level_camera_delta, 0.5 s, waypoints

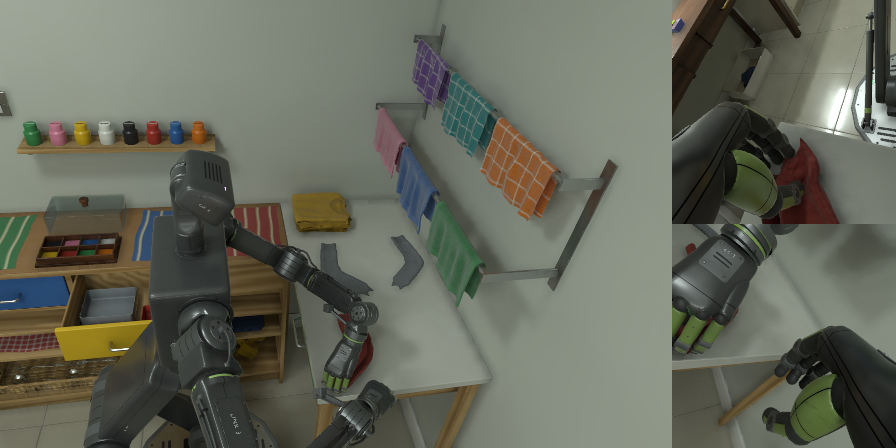R 196 1118 715, 14 97 22, 50 -26 83, 34, tips 15 22 124, 22 71 125, 4 71 125, -13 72 122, -28 74 109. L 109 1199 847, 2 100 3, 52 -4 86, 25, tips 15 -25 125, 21 -65 125, 4 -66 125, -13 -64 122, -28 -68 109. Base. Camera 1383, 6 60 79, 100 -10 0

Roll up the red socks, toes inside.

R500500500500500500501t500500500i500500500m500499500r500500500l500500500 L499502500500500500482t500491500i500511500m500510500r501512500l500510500 B500500500
